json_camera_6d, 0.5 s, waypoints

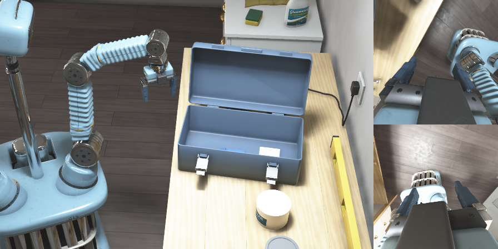R -637 239 1787, -1 74 67, -93 23 -27, 94. L -100 -109 2141, -1 74 67, -93 23 -27, 94. Camera 1440, 1 -75 -67
{"right": {"position": [-0.637, 0.239, 1.787], "rotation": [0.355, 0.626, -0.694, -0.935, 0.231, -0.270], "gripper": 0.094}, "left": {"position": [-0.100, -0.109, 2.141], "rotation": [0.355, 0.626, -0.694, -0.935, 0.232, -0.269], "gripper": 0.094}}

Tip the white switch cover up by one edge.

{"right": {"position": [-0.636, 0.237, 1.786], "rotation": [0.356, 0.625, -0.695, -0.935, 0.232, -0.270], "gripper": 0.094}, "left": {"position": [-0.100, -0.110, 2.139], "rotation": [0.364, 0.624, -0.692, -0.931, 0.243, -0.270], "gripper": 0.094}}
